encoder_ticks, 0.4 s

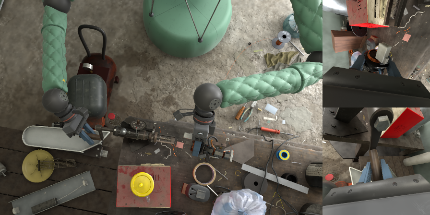R joints 30 38 -25 95 -110 62 -83, 877 -273 481, 48 60 -64, 79 1 61, 27. L joints 55 37 -59 112 -153 87 -34, 842 128 585, 69 3 -73, -73 7 -68, 53. Torso joints 310. Camera 926 19 1501, -21 -4 -98, -18 98 0
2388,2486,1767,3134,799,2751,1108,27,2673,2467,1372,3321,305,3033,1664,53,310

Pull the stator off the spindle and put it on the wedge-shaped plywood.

2381,2508,1781,3156,816,2760,1114,56,2683,2489,1416,3280,474,3140,1626,43,311
